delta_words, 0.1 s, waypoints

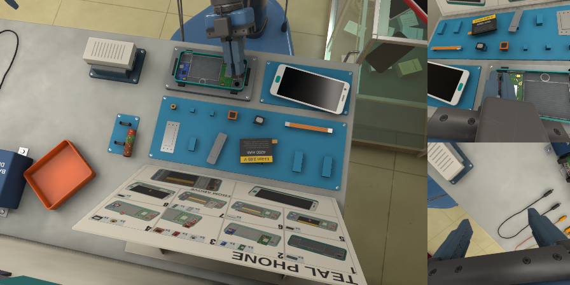R -499 573 421, 1 100 -10, -63 -7 -78, 94. L -18 725 366, 9 63 -77, -92 35 18, 8. Base. Camera 1620, -9 96 26, 100 9 0

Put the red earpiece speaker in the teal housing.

R right 0 L right 2 down 4 away 3 tipright 1 close 1 B500500500
